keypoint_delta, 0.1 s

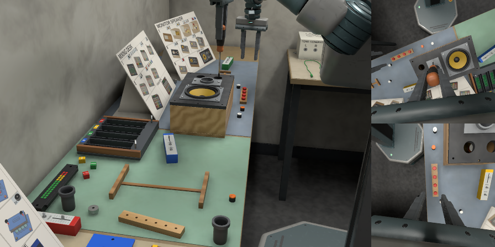R 281 489 1749, 0 100 0, -94 0 35, 46. L 136 354 1555, 0 100 0, -41 0 -91, 29. Base. Camera 1451, 0 42 91, 100 -1 0

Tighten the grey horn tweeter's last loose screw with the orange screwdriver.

R500500500 L499500500524500524477500474 B500500500
